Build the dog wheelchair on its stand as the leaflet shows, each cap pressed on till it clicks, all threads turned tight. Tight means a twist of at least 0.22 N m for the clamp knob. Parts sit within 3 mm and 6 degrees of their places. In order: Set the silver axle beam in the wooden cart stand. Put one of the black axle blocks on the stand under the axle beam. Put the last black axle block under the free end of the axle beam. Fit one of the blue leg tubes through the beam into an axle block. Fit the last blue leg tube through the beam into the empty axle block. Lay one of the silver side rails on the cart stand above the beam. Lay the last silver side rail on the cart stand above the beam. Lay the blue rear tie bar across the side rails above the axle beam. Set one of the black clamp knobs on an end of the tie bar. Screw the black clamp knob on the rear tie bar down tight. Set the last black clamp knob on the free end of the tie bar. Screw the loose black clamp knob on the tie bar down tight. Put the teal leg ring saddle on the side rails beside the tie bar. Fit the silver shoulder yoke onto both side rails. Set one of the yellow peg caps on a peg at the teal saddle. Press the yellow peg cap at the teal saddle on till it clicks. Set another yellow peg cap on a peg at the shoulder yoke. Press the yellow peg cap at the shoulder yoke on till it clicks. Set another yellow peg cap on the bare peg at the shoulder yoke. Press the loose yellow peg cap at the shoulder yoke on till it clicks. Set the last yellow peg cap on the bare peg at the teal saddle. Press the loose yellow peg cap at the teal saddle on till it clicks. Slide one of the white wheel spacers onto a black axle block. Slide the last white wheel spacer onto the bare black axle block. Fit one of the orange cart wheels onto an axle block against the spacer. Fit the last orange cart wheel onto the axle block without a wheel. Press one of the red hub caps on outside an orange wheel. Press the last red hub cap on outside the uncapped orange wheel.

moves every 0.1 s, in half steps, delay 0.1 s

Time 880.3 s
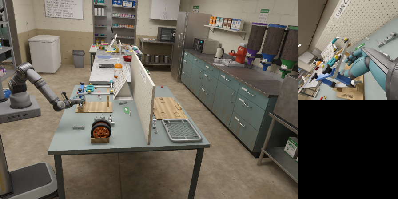C523 R378658633485500599597517515025t512521605i517558606m504558606e302601594

R464410580478474490500
R450448609468462485500
R443476628463456483500
R439490636460454482500
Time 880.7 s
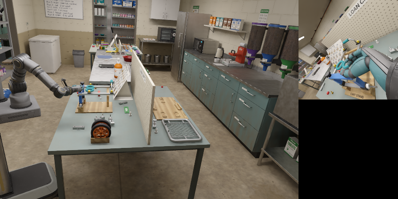C523 R371645646471514595595514527025t512521605i517558606m504558606e296591605

R438494638460454482500
R436494639459454480500
R436494639461454479500
R435494640462454477500
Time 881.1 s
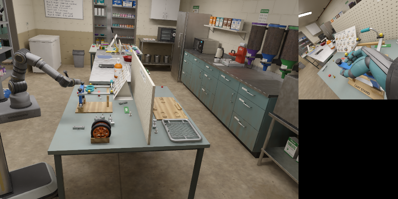C523 R360644668451538578587513548025t512521605i517558606m504558606e292587616

R436494637467454473500
R434494638471454467500
R434494638475454465500
R432496639476456462500
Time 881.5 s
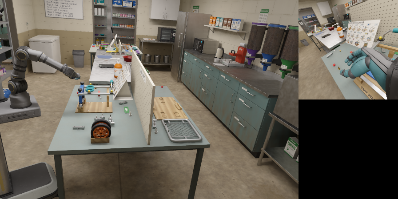C523 R349644690441560554573511567025t512521605i517558606m504558606e289585623

R432494639476456462500
R432494639476456462500
R430494639476454462500
R430496639480454463500
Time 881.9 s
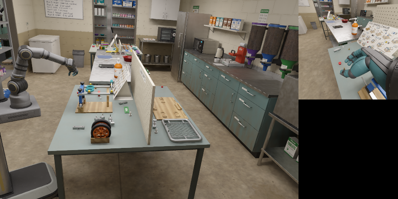C523 R339644710444576533558508581025t512521605i517558606m504558606e290585628

R430496639486456460500
R429496638493456457500
R427496637497456456500
R427496637499454455500
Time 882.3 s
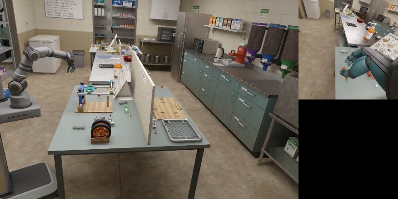C523 R326644734460591510534505594025t512521605i517558606m504558606e297590641

R426496635501454454500
R428498634501456456500
R430498624500458459500
R438498612500462463500
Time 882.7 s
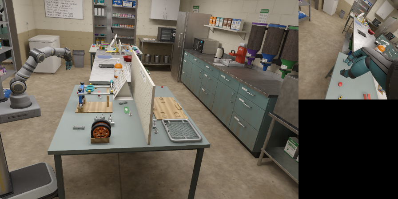C523 R315644756482598501509500600025t512521605i517558606m504558606e298598657

R451498585500470470500
R466500559502480478500
R483500531
R493498514
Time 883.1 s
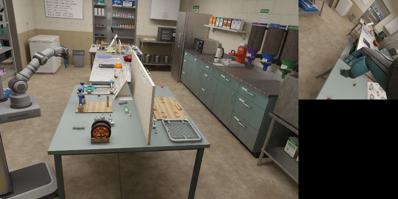C523 R307644770498600499493500600025t512521605i517558606m504558606e295604668

hold
hold
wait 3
R501498497500498500500
R503498497
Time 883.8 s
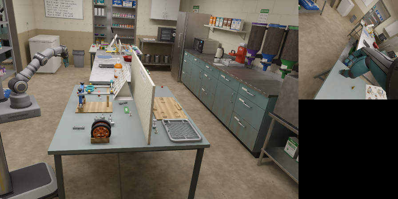C523 R306644772500600500492500600025t512521605i517558606m504558606e294605670

hold
hold
hold
hold
B501506495
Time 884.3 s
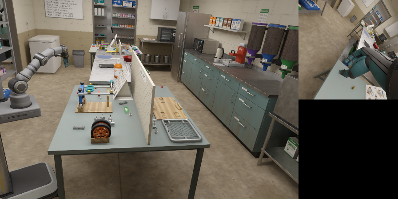C523 R307644772500600500491500600025t512521605i517558606m504558606e294606670

B504515487
B508527478
B511538470
B514547462
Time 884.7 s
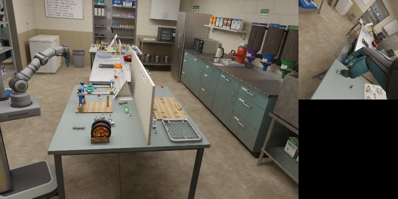C523 R311644776500600500495500600025t512521605i517558606m504558606e294606674

B516554456
B518560451
B520564447
B521566445
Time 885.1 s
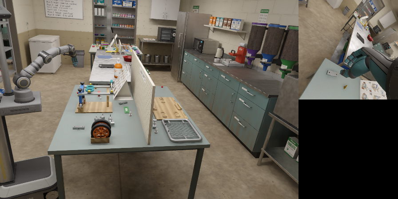C523 R327644793500600500511500599025t512521605i517558606m504558606e295606696

B521565445
B520563447
B518559451
B516553456
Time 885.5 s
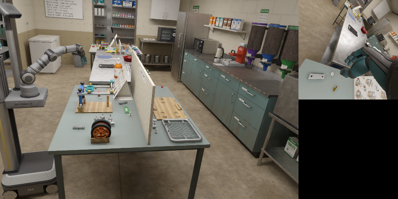C523 R346644807500600500526500597025t512521605i517558606m504558606e299606715

B513545463
B511536470
B507526479
B504515488
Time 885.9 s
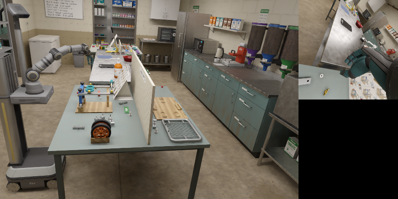C523 R358644814500600500534500594025t512521605i517558606m504558606e303605727

hold
hold
hold
hold
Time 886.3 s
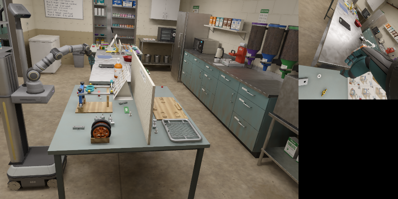C523 R358644814500600500535500594025t512521605i517558606m504558606e303605728

hold
hold
hold
R499524498t500496500i500503500m500503500
R497552499
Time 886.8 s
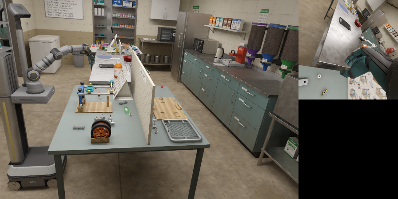C523 R358644814500600500535500594025t512521605i517558606m504558606e303606728

R497592499t500497500
R497618499
R496638502
R496646502
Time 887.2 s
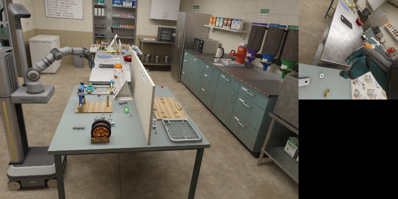C523 R358659815500600500535500594031t512517605i517561606m503561606e305607726

R496644500
R496636500
R496612500
R497586499
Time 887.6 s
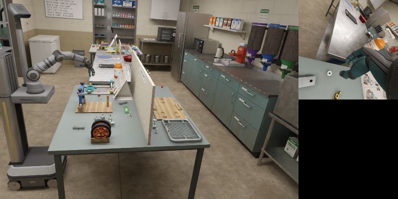C523 R357683815500600500535500594031t512517605i517561606m503561606e309612728

R497550499
hold
hold
hold
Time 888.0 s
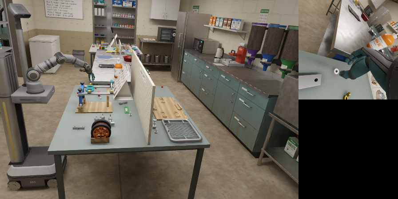C523 R357691815500600500535500594031t512517605i517561606m503561606e310615729

R501498497
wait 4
R503520497
R505540496
R505554496
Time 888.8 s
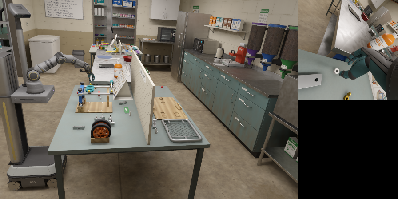C523 R357694815500600500535500594031t512517605i517561606m503561606e310616729

R503556497
R501552497
R501546497
R501532497
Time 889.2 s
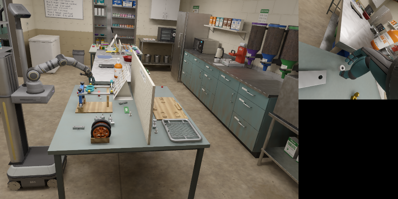C523 R357703815500600500535500594031t512517605i517561606m503561606e312621731

hold
hold
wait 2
Rt500506500i500493500m500494500
hold
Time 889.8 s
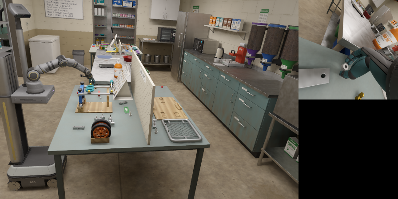C523 R358705815500600500535500594031t512517605i517561606m503561606e313622731

Rt500506499i500492499m500494499
Rt500505499i500492499m500493499
Rt500504500
Rt500498500i500499500m500495500
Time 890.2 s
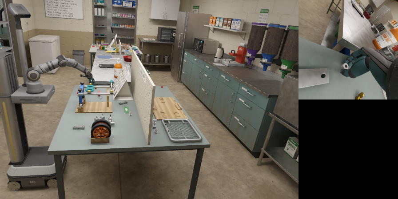C523 R358705815500600500535500594016t512524604i517552605m504554605e313622731

Ri500501500m500495500
Rm500495500
Rt501503500i500498500m500500499
Rt501508499i500495499m500500499
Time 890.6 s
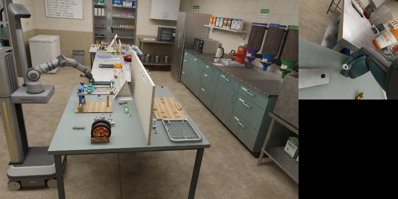C523 R358705815500600500535500594016t512522604i518552606m503548606e313622731

Rt500507499i500496499m500501500
Rm500499500
Ri500496499m500498499
Rt500506499m500497499
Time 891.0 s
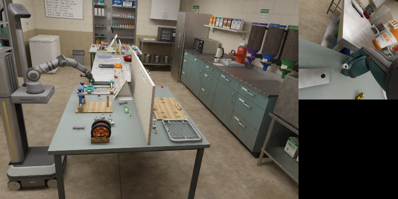C523 R358705815500600500535500594013t513524604i518550605m503550606e313622731

hold
hold
R499476498
R499450498
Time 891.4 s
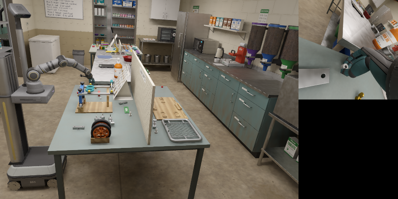C523 R358705815500600500535500594013t512524605i518550606m503549605e313622731

R499422498
R500406496i499496498
R499392483496500500500t500507498
R502388462488504496500
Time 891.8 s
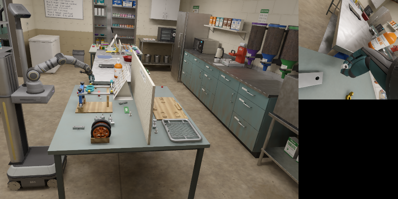C523 R357691814500600500535500594013t512524605i517550605m503549605e310614728

R501412430470510486500
R504446399453516476500t500507498i500495499
R502476376442520470500t500508498m500497499
R506490363437522468500
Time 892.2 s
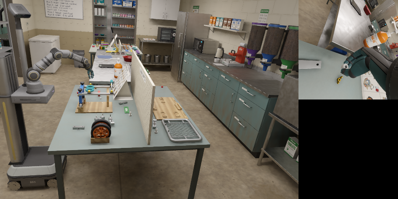C523 R358680803508598483541513591012t512524604i518550605m503549605e303605727

R507498356435522469500i500494498
R509500354435522469500
R509502354435522469500
R509504354436522466500
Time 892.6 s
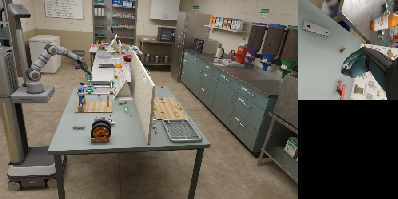C523 R360679776521580444557536574012t512524604i518549605m503549606e290596728

R509506354434522467500
R509506354434522467500
R509506354435522469500
R509508354434522467500e502518525
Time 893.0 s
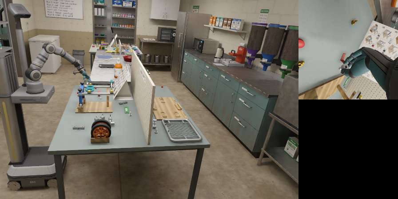C523 R361679751525551418573547551012t512524604i518549605m503549606e286595731

R510510353434522467500
R509514355435520469500
R509530371443518472500
R508548395453514476500t501508498i499495498m501496498
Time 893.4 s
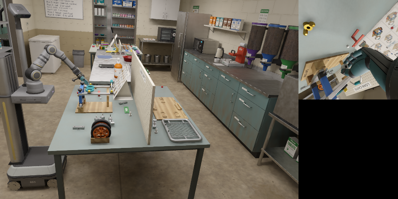C523 R362680727520514403586546524012t512524604i518549605m503549606e288600737

R506560430470510484500
R504558462
R500540485
R500522494
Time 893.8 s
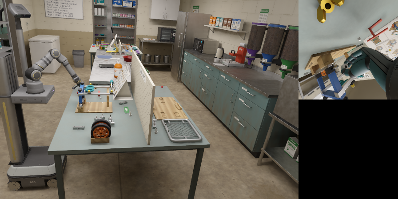C523 R363689718516500401590542514012t512524604i517550605m504549605e293610743

hold
hold
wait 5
R503500497
R503500492
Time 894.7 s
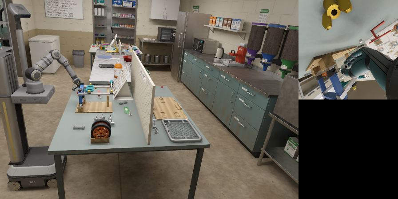C523 R363690718516500401589542515012t512524604i517550605m504549605e293610743

R504500488498498501500
R502500484
R501500482
R503500481
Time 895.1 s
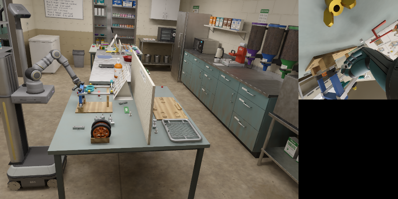C523 R363690717517500401589542515012t512524604i517550605m504549605e293610743

R504500483
R504500483
R502500484
R502500484
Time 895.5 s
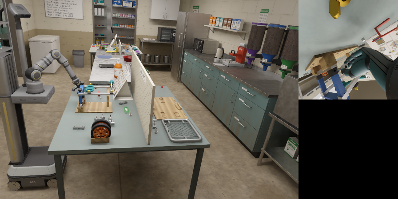C523 R364690714517499401589543515012t512524604i517550605m504549605e294610743

R504498483
R504498483
R503498486
hold
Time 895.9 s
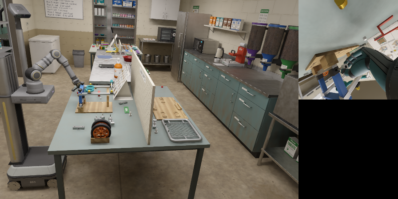C523 R364690712517499401589543515012t512524604i517550605m504549605e294610742

hold
hold
R501500497
hold
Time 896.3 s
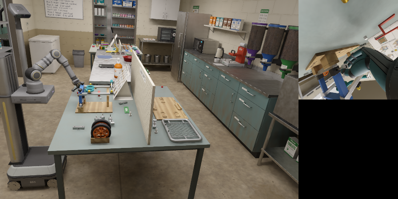C523 R364690711517499401589543515012t512524604i517550605m504549605e294609742

hold
hold
Ri500496499
R501502497
hold
